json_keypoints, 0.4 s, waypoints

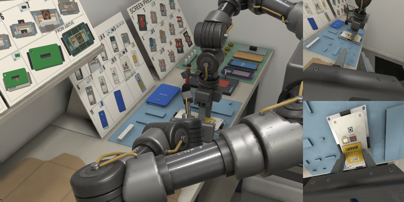R 408 -223 33, 0 0 -100, 2 -100 0, 51. L 359 9 144, 20 -88 -44, -98 -22 0, 40. Base. Camera 17 1048 823, 36 -79 -49, -90 -43 4
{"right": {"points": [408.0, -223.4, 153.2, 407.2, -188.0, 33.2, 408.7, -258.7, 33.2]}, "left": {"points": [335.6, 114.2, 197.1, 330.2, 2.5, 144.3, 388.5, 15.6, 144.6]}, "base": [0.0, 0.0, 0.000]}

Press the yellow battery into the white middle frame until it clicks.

{"right": {"points": [408.1, -223.5, 152.2, 407.3, -180.5, 32.2, 409.0, -266.3, 32.1]}, "left": {"points": [335.7, 114.3, 197.0, 330.3, 2.6, 144.3, 388.6, 15.6, 144.5]}}
